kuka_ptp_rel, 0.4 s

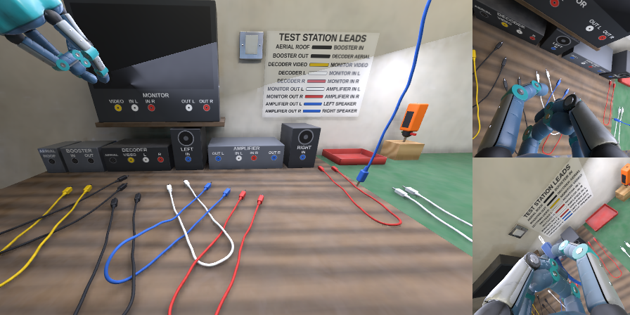R joints 127 75 -60 90 -94 95 43, 473 -300 1452, 84 0 -55, -55 -1 -84, 0, tips 0 16 98, 10 0 122, 0 -15 74, -10 0 121. L joints 75 81 -50 129 -104 70 50, 472 245 1099, 62 -22 -75, 70 -26 66, 0, tips 0 -16 98, 15 0 123, 0 16 74, -15 0 123. Torso joints 427. Base. Head 0 20. Camera 170 0 1060, 94 0 -35, 0 -100 0

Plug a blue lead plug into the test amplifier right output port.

; hold
